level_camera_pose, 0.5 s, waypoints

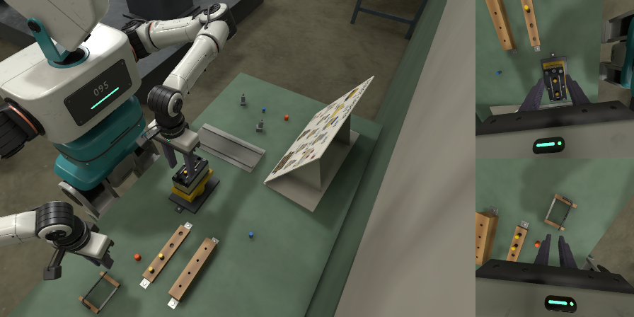R -354 801 259, 1 100 1, -97 1 24, 20. L -159 712 505, 0 100 0, -86 0 51, 56. Base. Camera 882, 0 80 60, 100 -1 0
R412700315501600501403501524020 L460678376500600500414500551056 B500500500

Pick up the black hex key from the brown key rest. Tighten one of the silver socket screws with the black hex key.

R403709305500600500414500551020
